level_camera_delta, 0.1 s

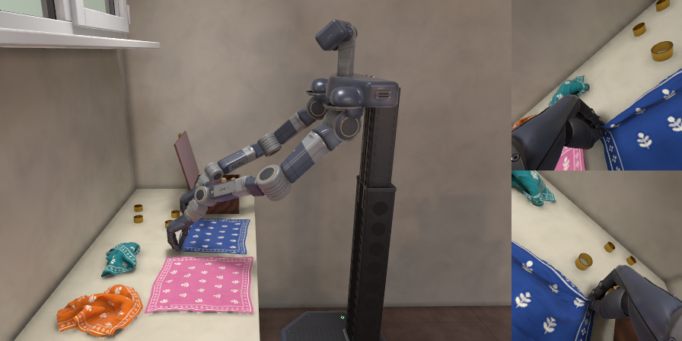R -302 716 1640, -2 100 0, -100 -2 -2, 0, tips 15 39 125, 22 50 126, 8 50 126, -12 47 122, -28 49 109. L -298 718 1365, -2 100 0, 100 2 1, 0, tips 17 -42 124, 22 -54 127, 4 -47 125, -12 -47 122, -27 -49 109. Base. Camera 1542, 0 29 96, 100 0 0

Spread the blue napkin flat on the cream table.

R509482501500500503500t505543475i495475487m497487493r500500500l500501500 L509482500501500503500t504461477i497526487m502511493r500499500l500500500 B500500500
